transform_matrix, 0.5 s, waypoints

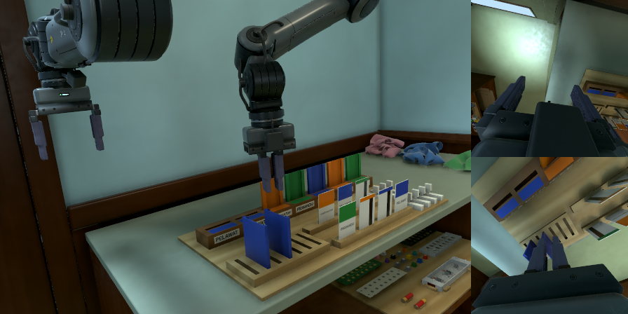R 293 -47 149, 0 -2 -100, -40 -92 2, 15. L 526 277 259, 0 0 -100, 0 -100 0, 94. Base. Camera -225 380 349, 82 -54 -20, -56 -82 -9
right matrix: 0.917 -0.399 0.001 0.293 -0.399 -0.917 -0.021 -0.047 0.009 0.019 -1.000 0.149; gripper: 0.015
left matrix: 1.000 0.000 -0.001 0.526 0.000 -1.000 0.001 0.277 -0.001 -0.001 -1.000 0.259; gripper: 0.094
base: 0.000 0.000 0.000

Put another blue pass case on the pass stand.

right matrix: 1.000 -0.003 0.004 0.253 -0.003 -1.000 0.004 -0.016 0.004 -0.004 -1.000 0.119
left matrix: 1.000 0.000 0.000 0.526 0.000 -1.000 0.000 0.277 0.000 0.000 -1.000 0.259
